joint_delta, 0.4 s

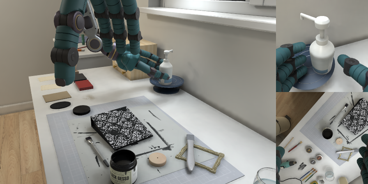R joints -38 57 -20 74 -2 59 -63, 737 145 352, 0 0 -100, 0 100 0, 202, tips 0 -119 232, 37 116 235, 0 116 235, -37 116 235. L joints 53 58 -2 93 -29 -48 86, 721 799 111, 82 38 -43, 42 -91 0, 84, tips 0 57 231, 37 -55 234, 0 -55 234, -37 -55 234. Torso joints 211. Camera 964 -273 465, -30 87 -39, 95 32 0

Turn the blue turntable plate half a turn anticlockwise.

R500501500499500500500500 L541492476534382435483503t500502500i500498500m500498500r500498500
